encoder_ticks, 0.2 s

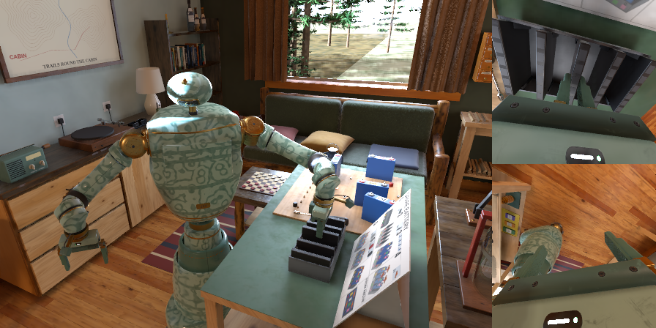R joints 16 51 3 112 163 164 123, 374 -430 50, -9 0 -100, 0 -100 0, 110. L joints 59 53 -41 94 118 -134 -53, 500 368 95, -1 -1 -100, 75 -66 0, 14. Torso joints 311. Base. Camera 1363 -123 802, -88 23 -41, 26 97 -2
2227,2629,2077,3326,3908,3912,3453,110,2715,2651,1576,3118,3393,523,1444,14,311,0,0,2048

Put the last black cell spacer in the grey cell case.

2228,2629,2077,3325,3908,3912,3453,110,2705,2647,1581,3115,3380,532,1433,0,311,0,0,2048
